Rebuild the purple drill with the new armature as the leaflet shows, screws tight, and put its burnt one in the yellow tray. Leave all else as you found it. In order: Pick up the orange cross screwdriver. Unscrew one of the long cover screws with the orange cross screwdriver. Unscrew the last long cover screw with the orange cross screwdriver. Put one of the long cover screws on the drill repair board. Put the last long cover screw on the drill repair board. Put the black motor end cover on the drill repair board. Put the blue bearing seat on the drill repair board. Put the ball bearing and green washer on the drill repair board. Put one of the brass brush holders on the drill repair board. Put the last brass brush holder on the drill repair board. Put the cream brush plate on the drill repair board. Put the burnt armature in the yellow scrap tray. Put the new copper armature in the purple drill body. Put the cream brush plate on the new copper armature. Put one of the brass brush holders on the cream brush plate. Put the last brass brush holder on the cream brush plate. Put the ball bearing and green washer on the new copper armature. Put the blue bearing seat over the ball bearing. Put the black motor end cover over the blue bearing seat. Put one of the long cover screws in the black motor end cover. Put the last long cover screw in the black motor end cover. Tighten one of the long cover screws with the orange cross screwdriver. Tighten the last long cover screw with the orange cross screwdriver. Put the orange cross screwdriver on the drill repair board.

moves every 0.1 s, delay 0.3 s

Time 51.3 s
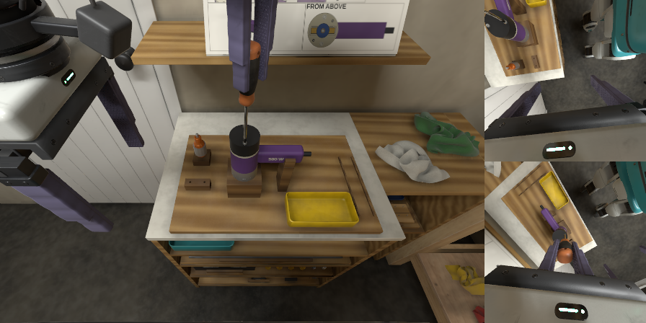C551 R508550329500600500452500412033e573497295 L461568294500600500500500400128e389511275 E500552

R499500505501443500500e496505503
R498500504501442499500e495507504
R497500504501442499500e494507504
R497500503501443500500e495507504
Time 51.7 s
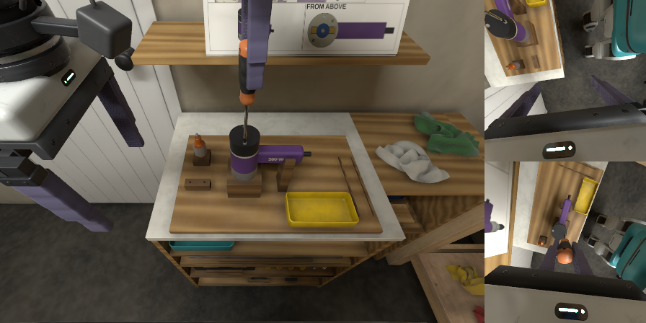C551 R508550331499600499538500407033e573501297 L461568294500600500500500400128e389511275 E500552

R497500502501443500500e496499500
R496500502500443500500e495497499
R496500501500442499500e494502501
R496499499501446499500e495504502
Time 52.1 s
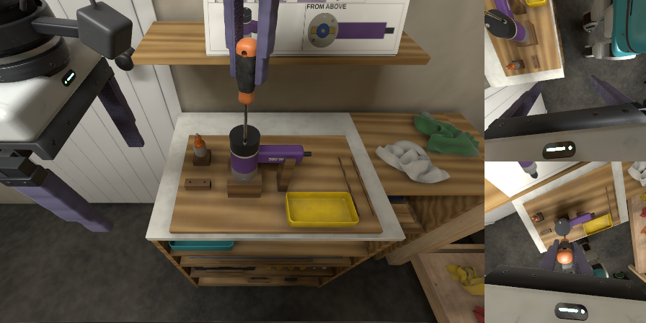C551 R507550332500600500596500471033e570503298 L461568294500600500500500400128e389511275 E500552

R498495499501467500500e497501501
R500492500500493500500e498494497
R501494501500523500500e500485493
R503498501500547500500e503486493
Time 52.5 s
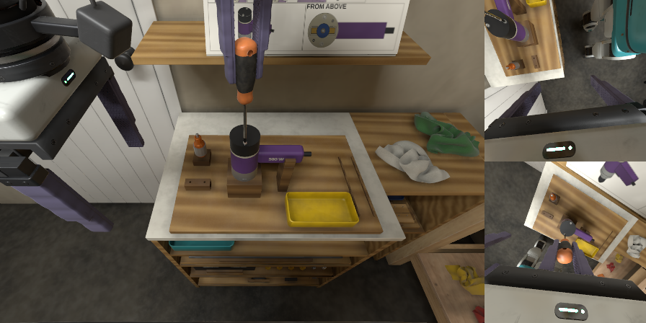C551 R505549332500600500591500542033e569504299 L461568294500600500500500400128e390511275 E500552

R505499500500556500500
R505499499500557500500e505492495
R504500498500557500500e505489494
R503500497500557500500e505490494
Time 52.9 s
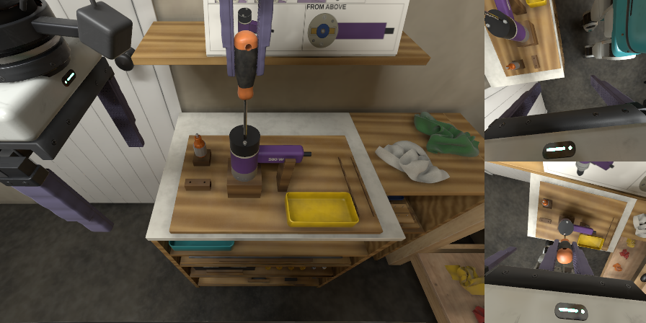C551 R506548333500600500599500485033e569499297 L461568294500600500500500400128e390511275 E500552

R503500496500557500500
R503499496500557500500e503490493
R502499496500557500500e501488491
R500499495500557500500e500488492
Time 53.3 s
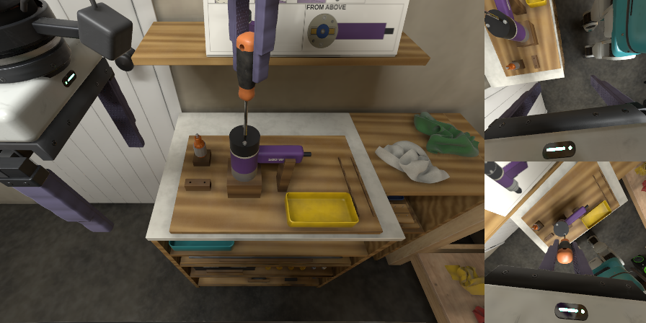C551 R508548331500600500551500414033e571495294 L461568294500600500500500400128e389511275 E500552

R499500495500558500500e499488492
R498500496500558500500
R497500496500557500500
R497499496500557500500
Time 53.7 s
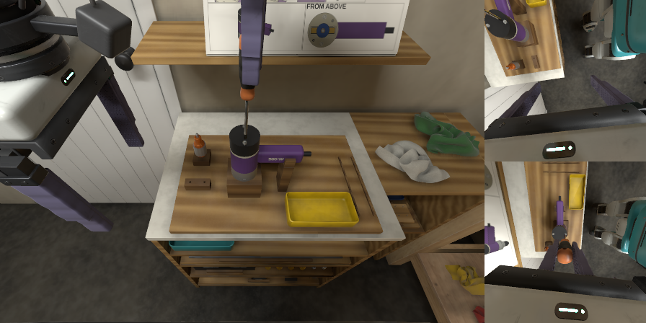C551 R508548330500600500465500406033e572490290 L461568294500600500500500400128e389511275 E500552

R496499498500557501500e494489492
R495500499500557501500e492488490
R495500500500557500500e490489491
R496499500500558500500
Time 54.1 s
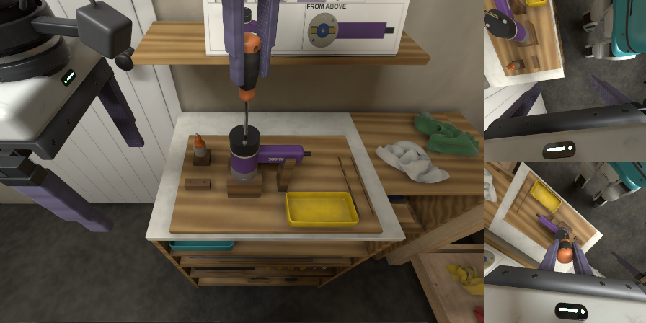C551 R507548328500600500405500468033e570485287 L461568294500600500500500400128e389511275 E500552

R496499501500558500500e493496497
R496500503501557500500e495500499
R497501504500557500500e496503502
R498500504500553501500e497502502
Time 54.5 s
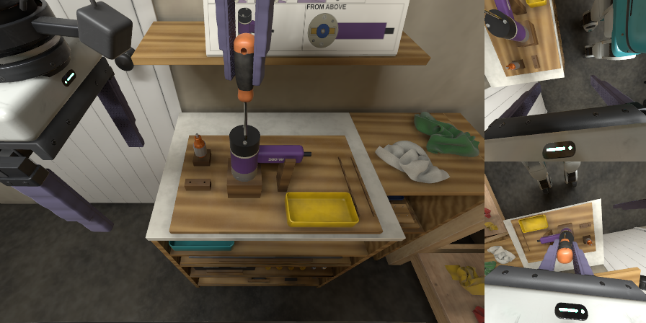C551 R505547328500600500415500553033e566482284 L461568294500600500500500400128e390511275 E500552

R499499502501533501500e500500501
R500499500501511500500
hold
hold
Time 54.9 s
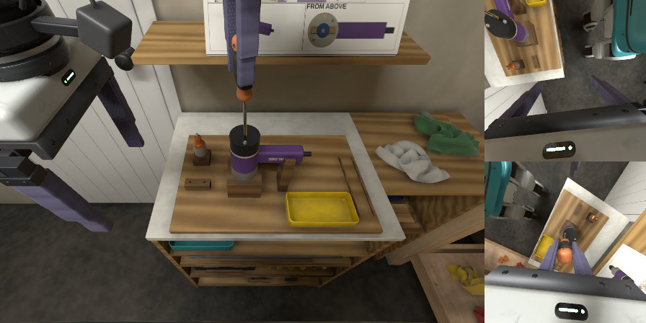C551 R504548330500600500472500596033e564482285 L461568294500600500500500400128e389511275 E500552

R499505501
R499508500499496500500
R501506498499476500500
R503502497500454500500
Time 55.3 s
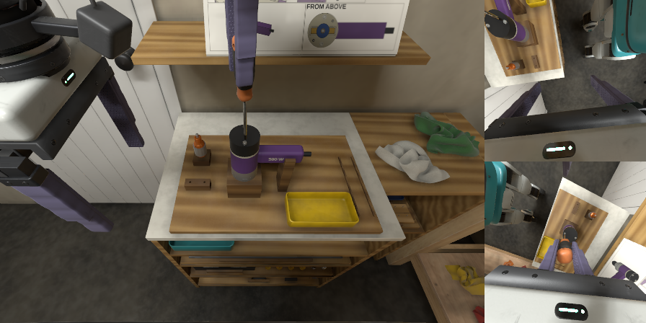C551 R504548330500600500473500596033e564483285 L461568294500600500500500400128e389511275 E500552

R504501497500444500500e510509507
R504501498500443500500e508508506
R504501499500443499500e508510507
R505501500501443499500e508511508
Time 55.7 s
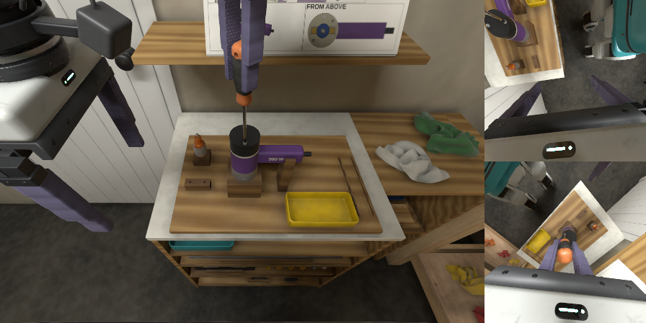C551 R504550328500600500424500565033e568486288 L461568294500600500500500400128e389511275 E500552

R505501501500443500500e508511507
R505501502500443500500e506511507
R504501503500442500500e505511506
R504501503501442500500
